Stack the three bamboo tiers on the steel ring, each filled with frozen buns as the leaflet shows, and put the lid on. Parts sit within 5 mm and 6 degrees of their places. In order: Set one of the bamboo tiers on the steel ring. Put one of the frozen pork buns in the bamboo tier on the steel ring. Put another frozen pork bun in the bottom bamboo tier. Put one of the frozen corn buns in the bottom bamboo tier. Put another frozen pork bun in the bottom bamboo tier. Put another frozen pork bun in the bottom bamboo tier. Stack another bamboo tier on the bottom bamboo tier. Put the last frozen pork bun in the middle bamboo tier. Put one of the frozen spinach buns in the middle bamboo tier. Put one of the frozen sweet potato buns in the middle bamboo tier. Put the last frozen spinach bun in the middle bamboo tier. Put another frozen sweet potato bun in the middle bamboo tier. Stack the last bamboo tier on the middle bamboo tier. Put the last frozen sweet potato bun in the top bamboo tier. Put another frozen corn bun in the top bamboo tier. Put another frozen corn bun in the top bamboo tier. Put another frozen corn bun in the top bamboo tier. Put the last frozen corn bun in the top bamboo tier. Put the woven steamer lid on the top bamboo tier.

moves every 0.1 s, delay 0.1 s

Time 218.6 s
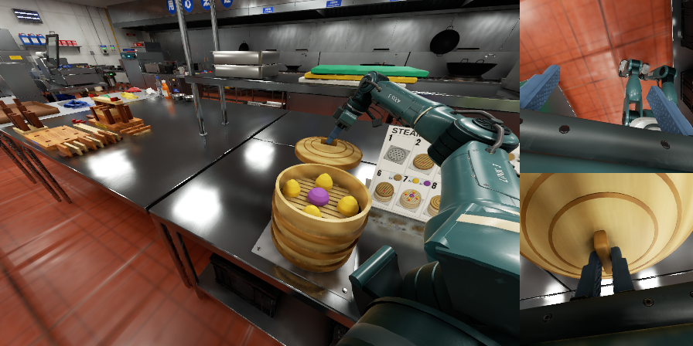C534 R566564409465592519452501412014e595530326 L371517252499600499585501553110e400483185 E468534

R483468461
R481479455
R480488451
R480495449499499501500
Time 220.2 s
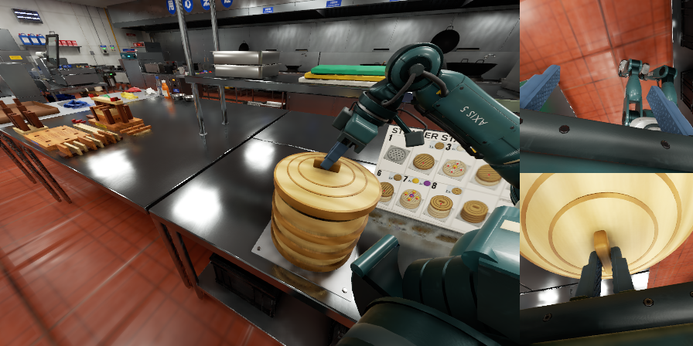C534 R540551343465592520453501412014e615541302 L371517252499600499585501553110e400483185 E468534

hold
R499506500
R499512501500501501500e501506495
R500513500e502508495
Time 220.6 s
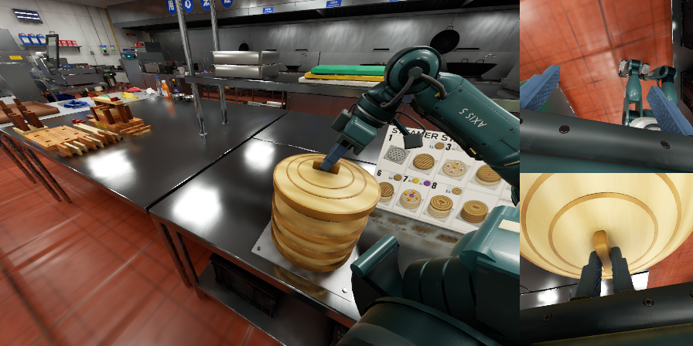C534 R540553343465592519453501412014e616541302 L371517252499600499585501553110e400483185 E468534

R500508500
R500507500
R500505500
R500503500
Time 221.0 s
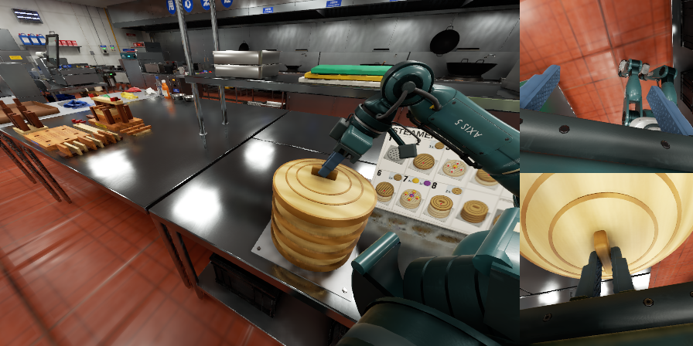C534 R540557344464591520452500412014e616543300 L371517252499600499585501553110e400483185 E468534

hold
hold
R500502500499500500518
hold
hold
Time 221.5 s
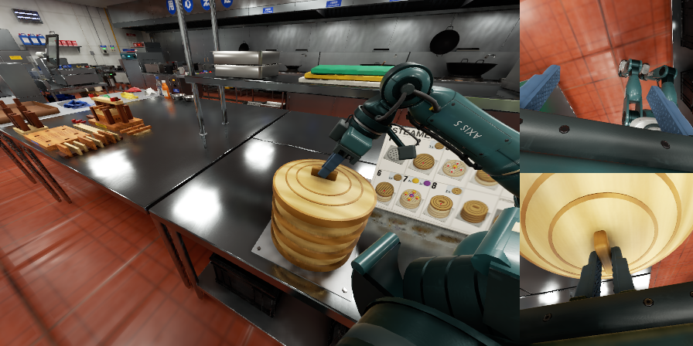C534 R540557344465591519452500412018e616543300 L371517252499600499585501553110e400483185 E468534

hold
hold
hold
R500490500
R500479498500500500540
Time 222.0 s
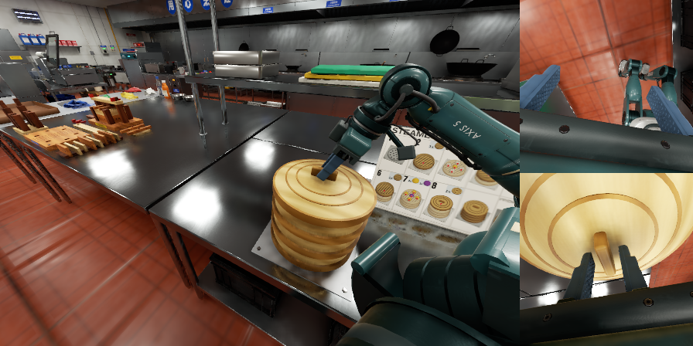C534 R540558344464591519452500412032e616543300 L371517252499600499585501553110e400483185 E468534

R497470492500500500540
R494465484500500500540
R491464474500500500540
R490465469500500500535
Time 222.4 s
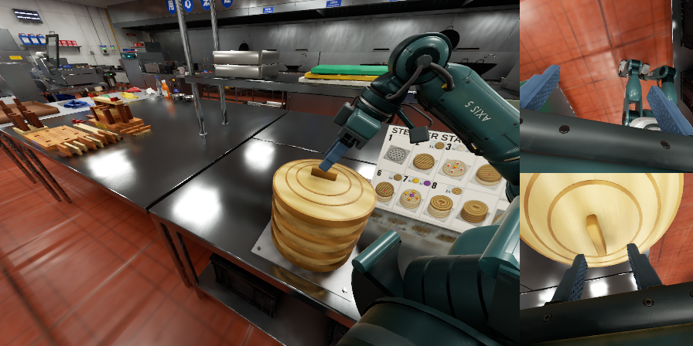C534 R539547340464591519452500412055e614539305 L371517252499600499585501553110e400483185 E468534

R491470469
R492475474
R493481480
R495487487
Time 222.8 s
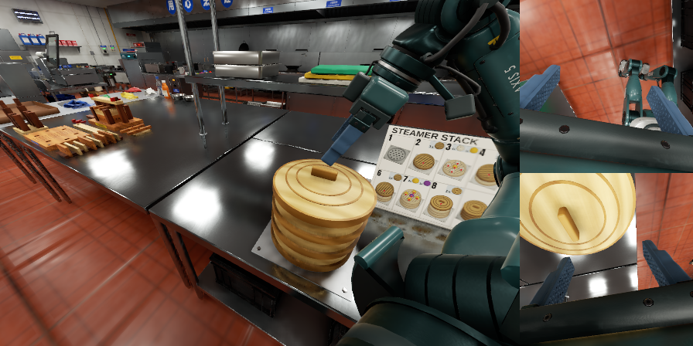C534 R535535329464591520452500412087e610533310 L371517252499600499585501553110e400483185 E468534

R498494494
hold
R500500500
hold
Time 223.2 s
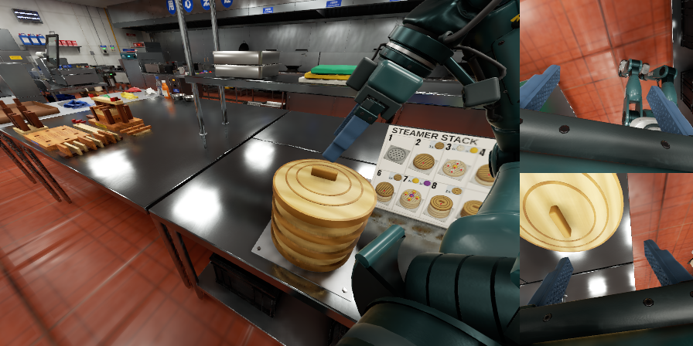C534 R533530325464591519452500412090e609530312 L371517252499600499585501553110e400483185 E468534

hold
hold
hold
hold
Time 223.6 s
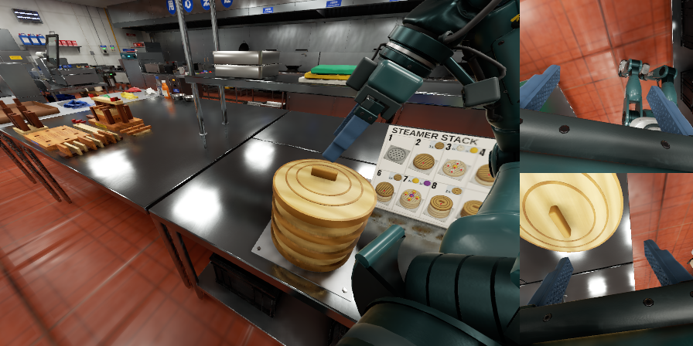C534 R533530325464591519452500412090e609530312 L371517252499600499585501553110e400483185 E468534

hold
hold
hold
hold
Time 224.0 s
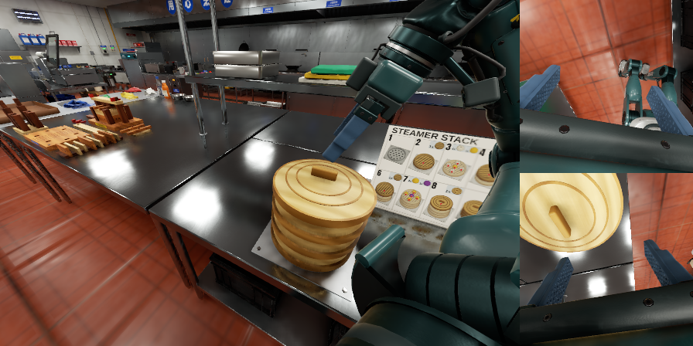C534 R533530325464591519452499412090e609530312 L371517252499600499585501553110e400483185 E468534

done
